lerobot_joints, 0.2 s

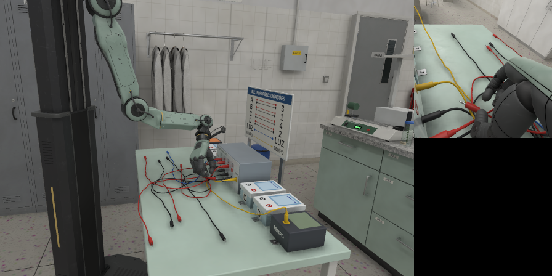R joints -39 9 73 -37 -104 154, 477 119 53, 37 -13 -92, -33 -94 0, 9, tips 23 37 129, 24 76 131, 8 53 90, -13 48 79. Torso joints 824. Base. Camera 680 -1023 528, -18 95 -25, 98 20 3
{"j1.pos": -38.8, "j2.pos": 8.8, "j3.pos": 72.9, "j4.pos": -36.8, "j5.pos": -103.6, "j6.pos": 154.2, "grip.pos": 7, "thumb_x.pos": 22.5, "thumb_y.pos": 36.6, "thumb_z.pos": 128.6, "index_x.pos": 23.5, "index_y.pos": 76.0, "index_z.pos": 130.9, "middle_x.pos": 8.3, "middle_y.pos": 52.5, "middle_z.pos": 89.8, "ring_x.pos": -13.2, "ring_y.pos": 48.2, "ring_z.pos": 79.5, "t1.pos": 824.3, "forward.pos": 0.0, "left.pos": 0.0, "turn_left.pos": 0.0}

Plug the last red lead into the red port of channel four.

{"j1.pos": -38.0, "j2.pos": 10.3, "j3.pos": 68.5, "j4.pos": -37.1, "j5.pos": -100.9, "j6.pos": 156.1, "grip.pos": 8, "thumb_x.pos": 22.5, "thumb_y.pos": 36.5, "thumb_z.pos": 128.6, "index_x.pos": 23.5, "index_y.pos": 75.9, "index_z.pos": 130.8, "middle_x.pos": 8.3, "middle_y.pos": 52.6, "middle_z.pos": 89.9, "ring_x.pos": -13.3, "ring_y.pos": 48.0, "ring_z.pos": 79.3, "t1.pos": 824.2, "forward.pos": 0.0, "left.pos": 0.0, "turn_left.pos": 0.0}
